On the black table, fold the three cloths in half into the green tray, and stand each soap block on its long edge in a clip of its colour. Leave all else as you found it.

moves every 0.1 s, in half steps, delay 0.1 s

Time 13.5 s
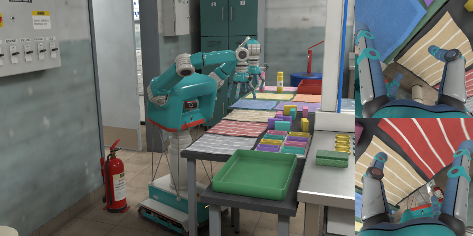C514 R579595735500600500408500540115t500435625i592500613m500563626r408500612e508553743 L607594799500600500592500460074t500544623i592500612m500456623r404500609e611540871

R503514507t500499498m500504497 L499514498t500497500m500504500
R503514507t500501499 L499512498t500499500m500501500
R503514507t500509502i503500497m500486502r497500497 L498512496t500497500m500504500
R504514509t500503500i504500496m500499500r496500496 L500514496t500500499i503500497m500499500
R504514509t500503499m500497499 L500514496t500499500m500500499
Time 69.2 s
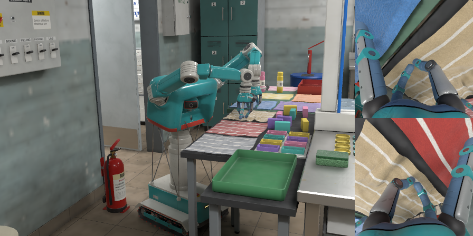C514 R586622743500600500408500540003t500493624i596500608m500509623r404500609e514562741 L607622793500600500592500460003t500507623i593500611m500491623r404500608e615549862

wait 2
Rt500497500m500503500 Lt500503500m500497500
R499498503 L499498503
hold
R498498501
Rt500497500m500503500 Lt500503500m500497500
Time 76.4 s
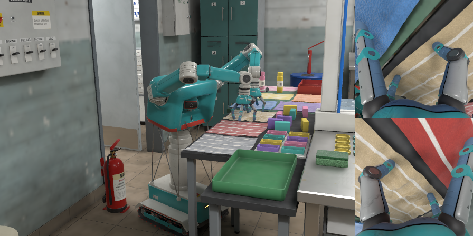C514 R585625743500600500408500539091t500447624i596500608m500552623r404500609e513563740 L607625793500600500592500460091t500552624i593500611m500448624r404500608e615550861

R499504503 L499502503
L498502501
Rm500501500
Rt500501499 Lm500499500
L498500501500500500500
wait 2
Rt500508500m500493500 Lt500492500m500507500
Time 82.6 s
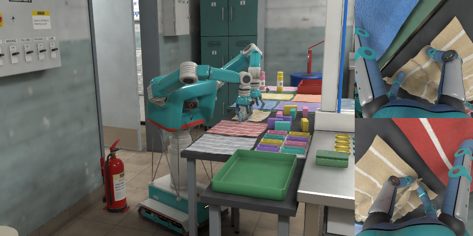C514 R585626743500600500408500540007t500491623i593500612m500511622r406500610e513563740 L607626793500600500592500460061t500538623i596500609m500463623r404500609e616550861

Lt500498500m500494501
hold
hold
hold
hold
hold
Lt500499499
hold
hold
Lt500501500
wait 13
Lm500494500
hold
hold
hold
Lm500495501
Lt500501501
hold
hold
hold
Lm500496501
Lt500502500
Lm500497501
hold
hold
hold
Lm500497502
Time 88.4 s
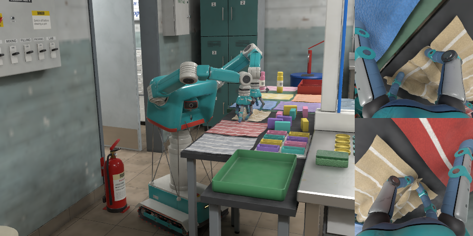C514 R585626743500600500408500540007t500491623i593500612m500511622r406500610e513563740 L607626793500600500592500460057t500534623i594500611m500464623r407500611e616550861

Lt500494499i495500504m500507499r505500504
Lt500495499i495500504m500506499r505500504
Lt500496500i494500504m500505499r506500504
Lt500496500i497500502m500505499r503500502
hold
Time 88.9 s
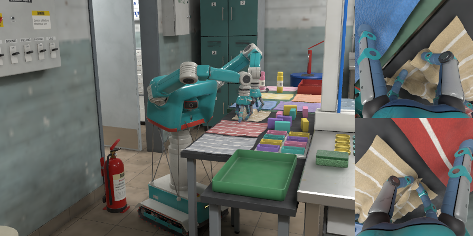C514 R585626743500600500408500540007t500491623i593500612m500511622r406500610e513563740 L607626793500600500592500460040t500527621i587500616m500473621r413500616e616550861

Lt500497500i499500501m500504500r501500501
Lt500497500i498500501m500504500r502500501
Lt500499502i511500491m500500503r489500491
Lt500499502m500500502
Lt500498501m500501501
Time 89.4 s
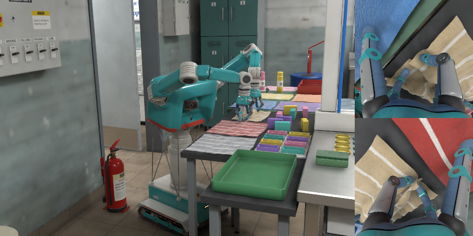C514 R585626743500600500408500540007t500491623i593500612m500511622r406500610e513563740 L607626793500600500592500460031t500522622i585500617m500478622r415500617e616550861

Lt500496500m500504500
Lt500495500m500504500
L498500501t500495500m500504500
L498502501t500495500m500504500
L498504501t500494499m500504500
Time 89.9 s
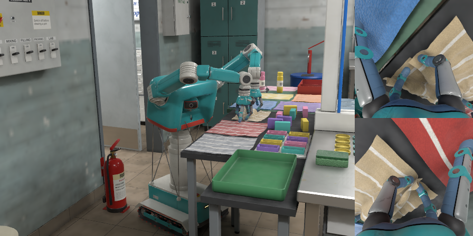C514 R585626743500600500408500540007t500491623i593500612m500511622r406500610e513563740 L607626793500600500592500460025t500519623i596500608m500481623r404500608e616550861

Lt500499499m500504500
Lm500505500
Lm500505500
Lm500505500
Lm500505500
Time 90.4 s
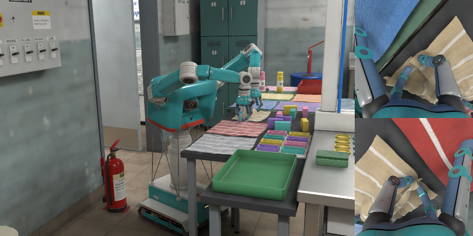C514 R585626743500600500408500540007t500491623i593500612m500511622r406500610e513563740 L607626793500600500592499460020t500518623i596500608m500485623r404500608e616550861

Lt500497499i499500501m500505498r501500501
Lt500496499
Lt500498499m500501498
L503500501t500501500i501500500m500495500r499500500
Lt500503501m500493501
L498498501t500504501m500492501
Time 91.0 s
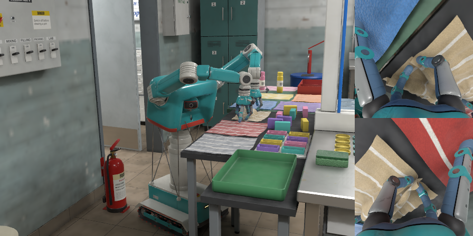C514 R585626743500600500408500540007t500491623i593500612m500511622r406500610e513563740 L607626793500600500592500460014t500515622i596500609m500488622r404500609e616550861

L498496501t500504502m500493502
Lt500504502i501500499m500494502r499500499
Lm500495501
Lt500503501m500496501
hold
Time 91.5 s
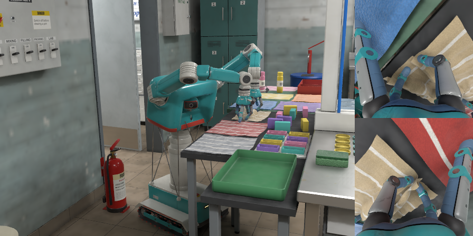C514 R585626743500600500408500540007t500491623i593500612m500511622r406500610e513563740 L607626793500600500592500460024t500518623i595500610m500481623r405500610e616550861

Lm500498501
Lt500495500m500504500
Lm500505500
Lt500494500m500505500
Lt500494499m500506499
Lt500494499m500506499
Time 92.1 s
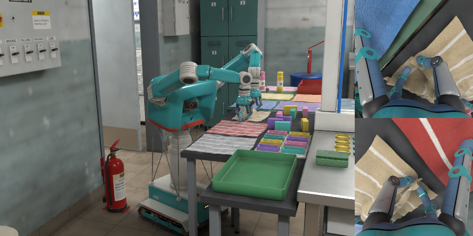C514 R585626743500600500408500540007t500491623i593500612m500511622r406500610e513563740 L607626793500600500592500460019t500515624i595500610m500482624r405500610e616550861

Lt500494500m500506500
Lt500495500m500505500
L498500501t500499500m500506500
Lt500500499m500507499
Lt500495498m500505498
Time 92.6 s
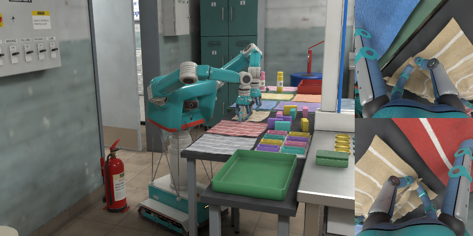C514 R585626743500600500408500540007t500491623i593500612m500511622r406500610e513563740 L607626793500600500592500460011t500511624i595500610m500487625r405500610e616550861

Lt500491496i499500500m500509495r501500500
Li497500502m500509495r503500502
Li496500503r504500503
Li498500502r502500502
hold
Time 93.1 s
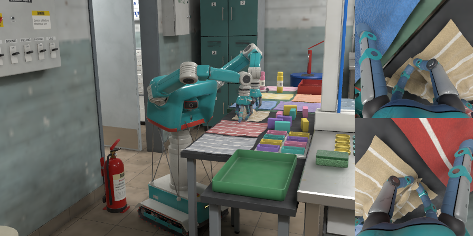C514 R585626743500600500408500540007t500491623i593500612m500511622r406500610e513563740 L607626793500600500592500460003t500508623i589500615m500491623r411500615e616550861

Li501500499r499500499
hold
hold
Rt500502499m500498499 L498498501t500493496m500508495
R496500502t500508496i501500499m500489494r502500502 L498496501t500487492m500518489
R496496502t500515490i499500501m500479486r504500503 L498494501t500480486i502500499m500527480r498500499
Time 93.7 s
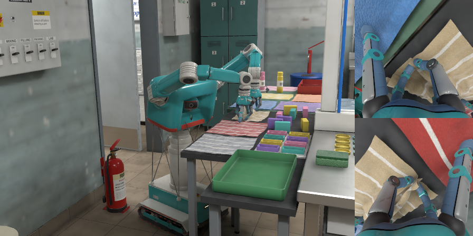C514 R585626743500600500408500540006t500491622i593500612m500511622r406500610e513563740 L607626793500600500592500460002t500507623i586500617m500491622r414500617e616550861

R498492501t500519487i497500503m500474480r505500504 L498492501t500480486i501500499m500527478r499500499
R500488500i495500503r505500504 L499488503i499500500r501500500
R501486502i495500504r506500504 L500486500
R499484503i495500504r506500504 L500484500i496500503r504500503
R498484501i494500504r506500504 L498484501i494500503r506500503
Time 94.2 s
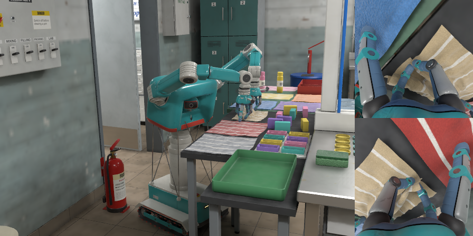C514 R585624743500600500408500540001t500494621i588500616m500508621r413500615e513563740 L607624793500600500592500460000t500505622i585500617m500492622r415500617e615550862

R498484501i497500502r506500503 L498484501
R500484500r506500503 L498484501i498500501r502500501
R500484500i499500501r506500503 L500484500i497500501r503500501
R499484503r505500503 L500484500i496500502r504500502
R499484503i499500500 L499484503i496500502r504500502
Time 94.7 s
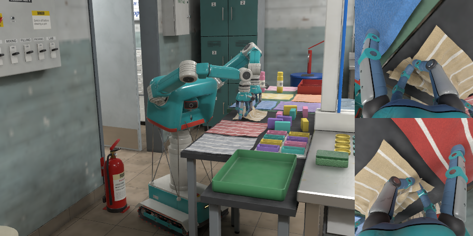C514 R585621743500600500408500540001t500494621i584500618m500508621r421500620e513561740 L607620793500600500592500460000t500505622i579500620m500492622r421500620e615549862

R500482500i501500499 L499484503i497500501r503500501
R500476500 L498478501
R498472501r501500500 L498472501
R499466503 L498466501
R498462501 L498462501
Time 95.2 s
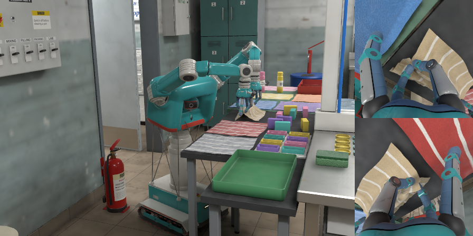C514 R585615743500600500408500540001t500494621i581500620m500508621r425500622e512560741 L607615793500600500592500460000t500505622i575500622m500492622r425500622e614547863

R500462500 L498462501
R500462500 L500462500
R501462502 L498462501
R498462501 L498462501
R498462501 L499464503e488486503
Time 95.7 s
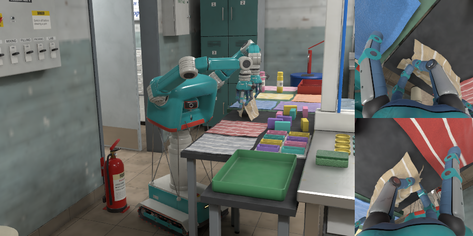C514 R585605743500600500408500540001t500494621i581500620m500508621r425500622e513557744 L607605793500600500592500460000t500505622i575500622m500492622r425500622e612545864

R500462500 L501464502
R500462500 L498462501
R500462500 L498464501
R499462503 L498464501
R499464503 L498464501
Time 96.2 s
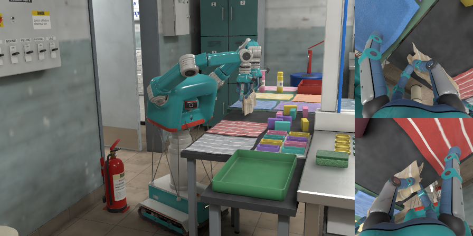C514 R585596743500600500408500540001t500494621i581500620m500508621r425500622e514555747 L607596793500600500592500460000t500505622i575500622m500492622r425500622e610542865

R500468500 L498468501
R500474500 L498474501
R498482501 L498482501
R498488501 L498488501
L498492501
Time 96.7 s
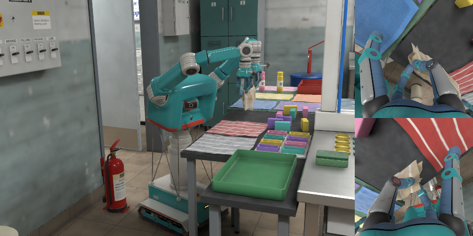C514 R585590743500600500408500540001t500494621i581500620m500508621r425500622e515553749 L607590793500600500592500460000t500505622i575500622m500492622r425500622e608540865

hold
hold
hold
hold
R498496501
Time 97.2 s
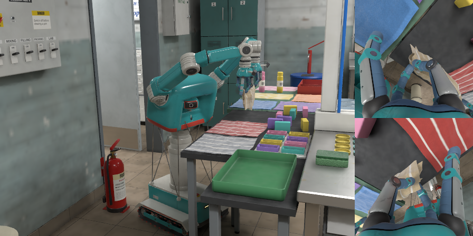C514 R585589743500600500408500540001t500494621i581500620m500508621r425500622e515553750 L607589793500600500592500460000t500505622i575500622m500492622r425500622e608540865

hold
hold
hold
hold
hold
hold
